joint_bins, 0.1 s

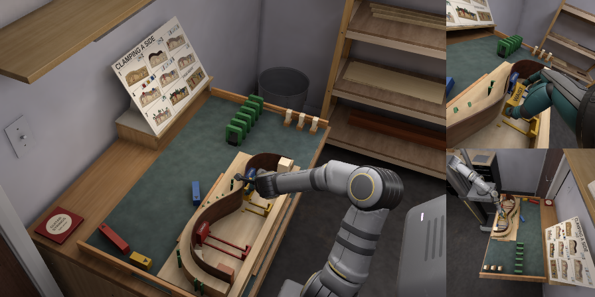R joints 106 33 67 126 -107 35 138, 380 -334 122, 43 0 -90, 0 -100 0, 30, tips 13 11 105, 13 69 106, 5 38 53. Torso joints 590. Base. Camera 90 465 1105, 31 -65 -69, -90 -44 1

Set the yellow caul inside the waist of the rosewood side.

126 131 126 128 124 129 131 46 128 128 128 128 128 128 128 128 128 128 128 128 128
